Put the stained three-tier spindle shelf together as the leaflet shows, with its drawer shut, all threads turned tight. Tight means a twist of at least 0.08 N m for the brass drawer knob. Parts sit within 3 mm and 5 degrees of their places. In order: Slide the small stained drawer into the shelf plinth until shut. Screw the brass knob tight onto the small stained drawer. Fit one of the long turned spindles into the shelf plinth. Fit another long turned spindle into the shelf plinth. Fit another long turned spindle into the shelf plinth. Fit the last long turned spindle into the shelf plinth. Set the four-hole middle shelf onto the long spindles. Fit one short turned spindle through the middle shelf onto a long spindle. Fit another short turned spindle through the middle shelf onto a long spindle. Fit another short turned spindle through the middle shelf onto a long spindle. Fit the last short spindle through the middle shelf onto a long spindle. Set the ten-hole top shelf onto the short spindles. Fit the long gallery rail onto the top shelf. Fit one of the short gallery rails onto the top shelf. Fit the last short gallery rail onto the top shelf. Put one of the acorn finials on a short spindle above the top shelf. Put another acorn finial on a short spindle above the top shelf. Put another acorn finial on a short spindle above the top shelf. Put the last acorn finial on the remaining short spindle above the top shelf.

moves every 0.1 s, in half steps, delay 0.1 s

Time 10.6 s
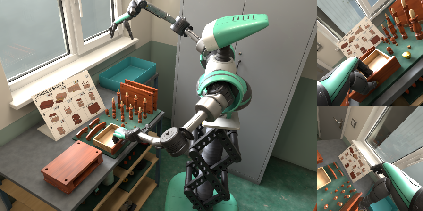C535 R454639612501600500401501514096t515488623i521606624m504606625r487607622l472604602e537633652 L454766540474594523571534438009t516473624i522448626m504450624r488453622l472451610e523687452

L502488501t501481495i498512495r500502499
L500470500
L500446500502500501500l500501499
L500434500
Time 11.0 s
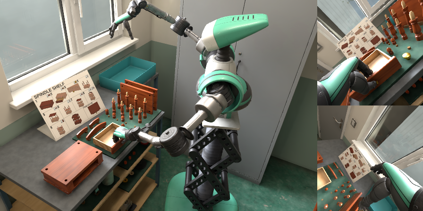C535 R453639612501600500401501514096t515488623i521606624m504606625r487607622l472604602e537633652 L454764540475594523571534438009t516473624i522448626m504450624r487453622l472451610e523685452

L501434498
L501446498
L500462500e493468492
L499478502
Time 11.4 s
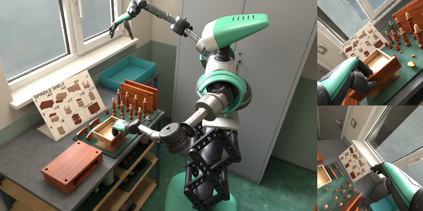C535 R454639612501600500401501514096t515488623i521606624m504606625r487607622l472604602e537633652 L454751540474594523571535439009t516472624i522449626m504450624r487453622l472451609e522677448

hold
L500496500
hold
hold
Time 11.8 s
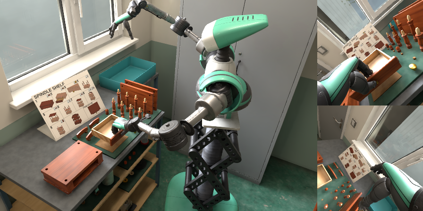C535 R453639612501600500401501514096t515488623i521606624m504606625r487607622l472604602e537633652 L454749540474594523571534438009t516472624i522449626m504450624r487453622l472451609e521674448

hold
Lt500482495i498513495r501503498l501500500
L499496502
L497494503
L494490508e500506503
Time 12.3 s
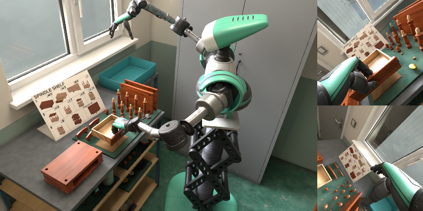C535 R453639612501600500401501514096t515488623i521606624m504606625r487607622l472604602e537633652 L453748540474594523571535438009t515473624i521449626m504450624r488453622l473451609e521674448

L490486512502500501500e501514506
L486480517502498501500e499516507
L483478517500498503500e499518507
L483476517500498503500e502522507
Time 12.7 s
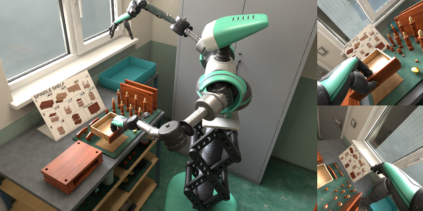C535 R453639612501600500401501514096t515488623i521606624m504606625r487607622l472604602e537633652 L451745543474594523571535439009t515473624i521449626m504450624r488453622l473451609e521677450

L482476513502496504500e505528507
L481474511t502481495m500501500r500502499e508532506
L481474508503496503500e511536506
L482472503e515540507
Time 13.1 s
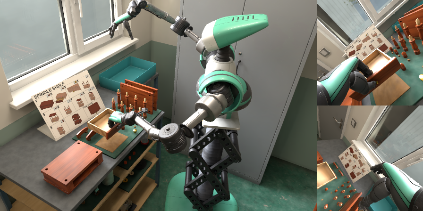C535 R453639612501600500401501514096t515488623i521606624m504606625r487607622l472604602e537633652 L447741546472593523572536441009t515473625i521449626m504450624r487453622l473451609e522683451

L480476497500496503500e518542507
L480478489502496504500e522546508
L481480482502496504500e528548507
L483480473502496504500e533550506
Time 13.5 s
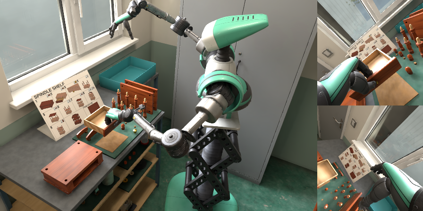C535 R453639612501600500401501514096t515488623i521606624m504606625r487607622l472604602e537633652 L444737545471593523573538443009t515473625i521449626m504450624r487453622l473451609e525689452

L483484463e537550504
L488490452502498504500e543550504
L489492440e547548502
L494496431501500506500e553546501
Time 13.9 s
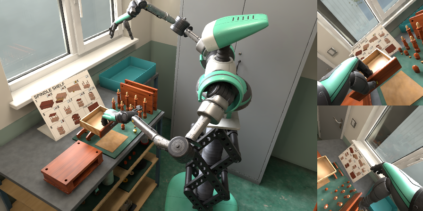C535 R453639612501600500401501514096t515488623i521606624m504606625r487607622l472604602e537633652 L440734538469592524573539444009t515473625i521449626m504450624r487453622l473451609e533699453

L500502420e556542501
L505506414502502504500i499514494l499500500e560538502
L508508407502502504500e560536502
L515512402502502504500e560534505
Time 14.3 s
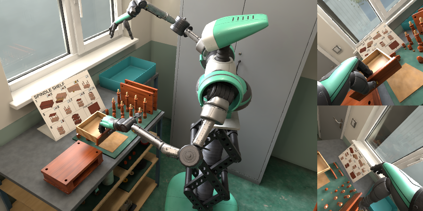C535 R453639612501600500401501513096t515488623i521606624m504606625r487607622l472604602e537633652 L440735520467591525572542444009t515473625i522450626m504450624r487453622l472451609e547710453

L521512397502502504500e559530506
L526510395l501501500e558524508
L530512393500502503500e552520509
L535512392500500503500e549516506
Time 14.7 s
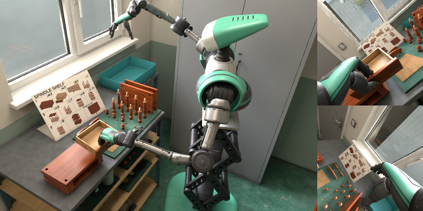C535 R453639612501600500401501513096t515488623i521606624m504606625r487607622l472604602e537633652 L444738498465590527570544444008t515473625i523450626m504450624r487452622l472451609e559715454

L541510395500500503500e546512504
L543506399500500503500e543506501
L544504404500500503500i496513494l502501499e538502497
L544502410500498503500e535498495
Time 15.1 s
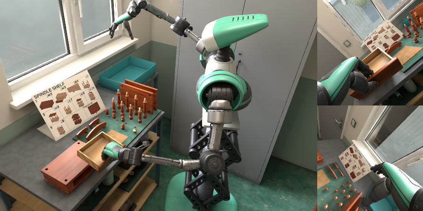C535 R453639612501600500401501513096t515488623i521606624m504606625r487607622l472604602e537633652 L452740477463589527569546444009t516473625i523450626m504450624r487452622l472451610e569717454

L541500420e531496494
L537498432500498500500t502481494l499500500e525494492
L532498444500498500500
L527496457
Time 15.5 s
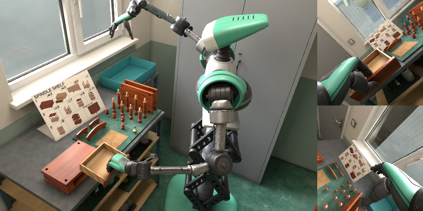C535 R454639612501600500401501514096t515488623i521606624m504606625r487607622l472604602e537633652 L461740461462588527569547445008t515472625i519449626m504450625r487453622l473451609e575716453

L518494471
L510498485
hold
L500498500
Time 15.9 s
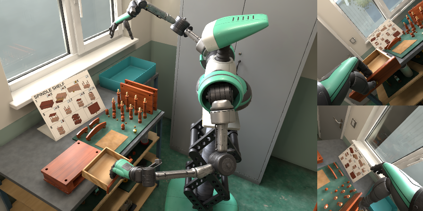C535 R454639612501600500401501514096t515488623i521606624m504606625r487607622l472604602e537633652 L464740455462588527570547445008t515472624i519449626m504450625r487453622l473451609e576715452

hold
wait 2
L500508500
L500520500
L499540502
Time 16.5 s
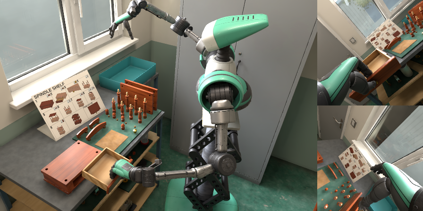C535 R454639612501600500401501514096t515488623i521606624m504606625r487607622l472604602e537633652 L464741455462588527570547445008t515472624i519449626m504450625r487453622l473451609e576715452

L495554503t501481494r501501500
L489570507
L483576512
L476572514
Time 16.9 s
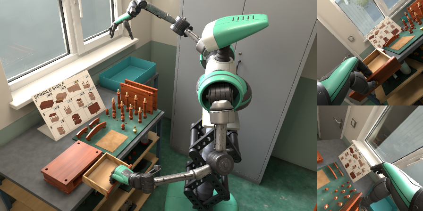C535 R454639612501600500401501514096t515488623i521606624m504606625r487607622l472604602e537633652 L462754456462588527570547445008t515472624i519449626m504450625r488452622l473451609e573719456

L472560516
L476540514
L484522510
L491508505
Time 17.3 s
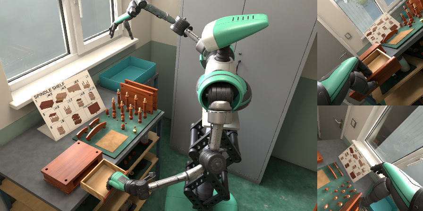C535 R453639612501600500401501514096t515488623i521606624m504606625r487607622l472604602e537633652 L457765459462588527570547445008t515472624i519449626m504450625r488452623l472451609e566720460

hold
hold
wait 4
L500498500502498501500
L496500502
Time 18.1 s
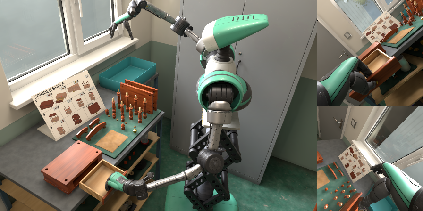C535 R453639612501600500401501514096t515488623i521606624m504606625r487607622l472604602e537633652 L456766460462588527570547445008t515472624i519449626m504450625r488452623l472451609e566721460

L492500504501498498500
L489500504500498497500
L489500504
L490500502498498499500t502482495l499500500
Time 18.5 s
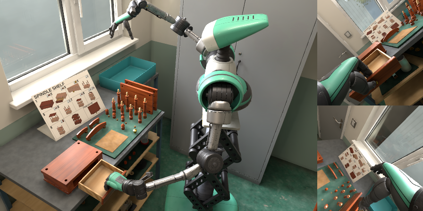C535 R453639612501600500401501514096t515488623i521606624m504606625r487607622l472604602e537633652 L455766460462589527571546447008t515472624i519449626m504450625r488452623l472451609e565721460

L490498502500496497500
L489498504
L491500505498498499500
L492500507
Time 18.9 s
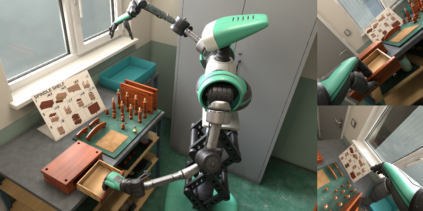C535 R453639612501600500401501514096t515488623i521606624m504606625r487607622l472604602e537633652 L452767461464590525573544448008t515472624i519449626m504450625r488452623l472451609e563720460

L497500507
L501500508501500498500
L501500506501502498500
L497498503502504501500
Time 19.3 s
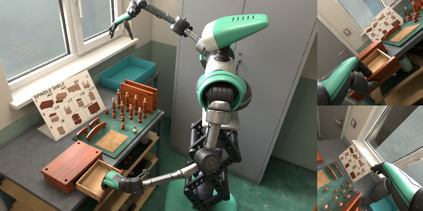C535 R453639612501600500401501514096t515488623i521606624m504606625r487607622l472604602e537633652 L452767462465590525574543448008t515472624i519449626m504450625r488452623l471451609e562720461

L493498499500506503500l501501500
L493498497500506500500
L489498494500506500500
L489498494498506499500
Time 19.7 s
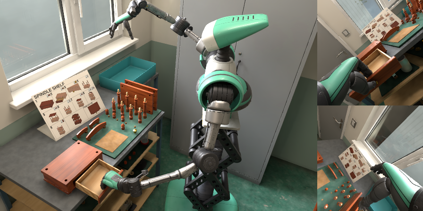C535 R453639612501600500401501514096t515488623i521606624m504606625r487607622l472604602e537633652 L450767462466590526572543445008t515473624i519449626m504450625r488452623l472451609e559719460

L491496495498506499500
L494492498497502495500
L496490502496500492500
L495488503496498492500
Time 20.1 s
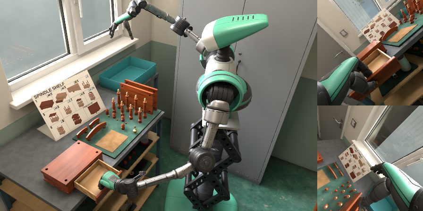C535 R453639612501600500401501514096t515488623i521606624m504606625r487607622l472604602e537633652 L449767461468591526571541442008t515473624i519449626m504450625r488452623l472451609e556718459

L495488503497498495500
L495488503498500496500
L493490505500500497500
L491494505498500499500
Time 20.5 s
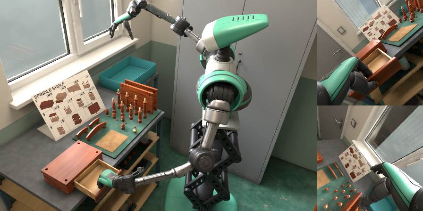C535 R454639612501600500401501514096t515488623i521606624m504606625r487607622l472604602e537633652 L448765462473593523573536442009t514473624i519449625m504450625r488452623l472451610e555717458

L489496507498500499500
L503500500500500500500i501512495m501500500r500501499
L508500499
hold
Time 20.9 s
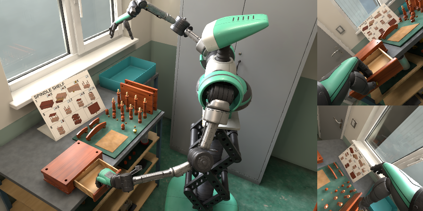C535 R454639612501600500401501513096t515488623i521606624m504606625r487607622l472604602e537633652 L447765462474594522573534441009t514474624i520450625m504450625r488452623l472450610e554716458

Li497509496m500502498
hold
hold
L505498497i498512495m500502499l502502499
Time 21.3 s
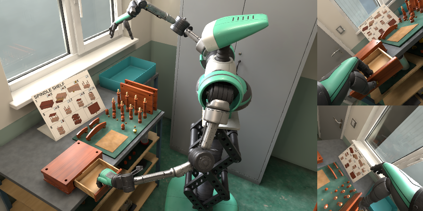C535 R453639612501600500401501514096t515488623i521606624m504606625r487607622l472604602e537633652 L447765462474594523573535441009t515473624i521449626m505450624r487451622l472450610e555717458

L512498494
L518500491502498501500
L520500491502496504500
L523504493505494507500t501482495i500514494l500501500
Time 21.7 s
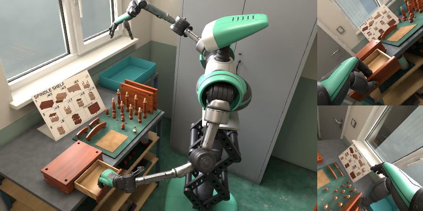C535 R453639612501600500401501514096t515488623i521606624m504606625r487607622l472604602e537633652 L449765461473594523573535442009t515472624i520449626m504450624r488452622l473451609e557717457

L523504493505492509500
L519506495505492509500
L514504496504494508500i498512495m500501500
L508502499503496505500
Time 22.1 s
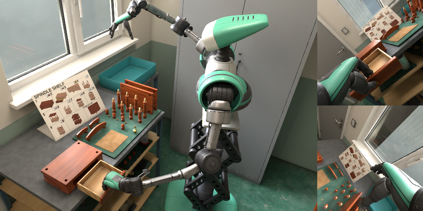C535 R454639612501600500401501514096t515488623i521606624m504606625r487607622l472604602e537633652 L454766460467591524574541447009t516473624i522449626m504450624r488452622l473451610e564720459

hold
L500498500
hold
hold
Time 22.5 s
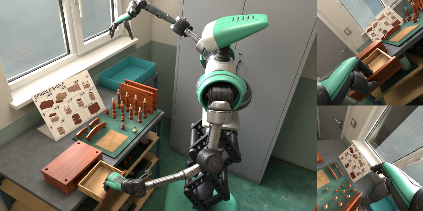C535 R453639612501600500401501514096t515488623i521606624m504606625r487607622l472604602e537633652 L454766459465590524574543448009t516473624i522449626m504450624r488452622l473451610e565720460

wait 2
L499498502
L495500503
L493500505
L492500507
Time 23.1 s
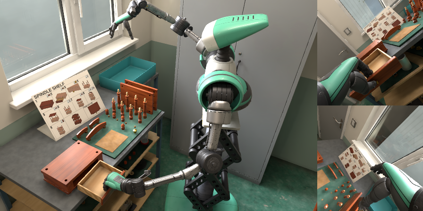C535 R453639612501600500401501514096t515488623i521606624m504606625r487607622l472604602e537633652 L453767460465590525574543448009t516473624i522449626m504450624r488452622l473451610e564720460

L491500505
L489500507
L491498505
L492498507
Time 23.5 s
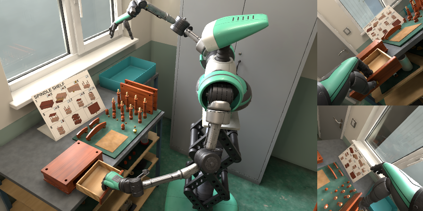C535 R453639612501600500401501514096t515488623i521606624m504606625r487607622l472604602e537633652 L451767461465590525574543448009t516473624i522449626m504450624r488452622l473451610e562720460

L494500508
L498500509
L501500508t499482495i498514495
L501500506500502500500
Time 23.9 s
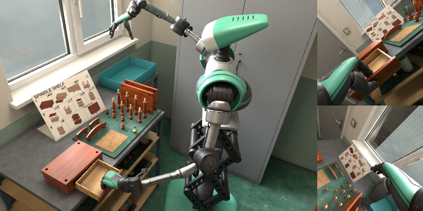C535 R453639612501600500401501514096t515488623i521606624m504606625r487607622l472604602e537633652 L450767462465590525574543448009t516473624i522449626m504450624r488452622l473451610e561720461

L496498502499506502500
L493498497499508502500
L491498495500508500500
L489498494500508500500
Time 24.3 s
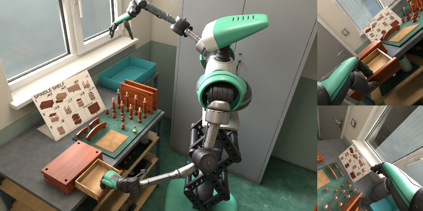C535 R453639612501600500401501514096t515488623i521606624m504606625r487607622l472604602e537633652 L449768463466591526572542445009t515473624i522449626m504450624r488452622l473452609e558719460

L490496497498506499500m500499500r500502499
L491494498497504495500
L494492501496500492500t500481495m500502499
L496488502495500493500
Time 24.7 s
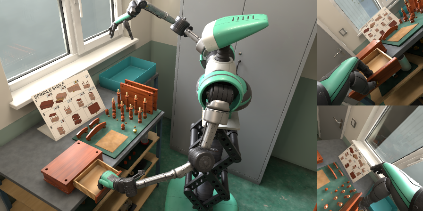C535 R453639612501600500401501513096t515488623i521606624m504606625r487607622l472604602e537633652 L448767462470592525572539442009t515473625i522450626m504450624r487453622l473452609e555718459

L500498500502500501500
L501502498
hold
hold
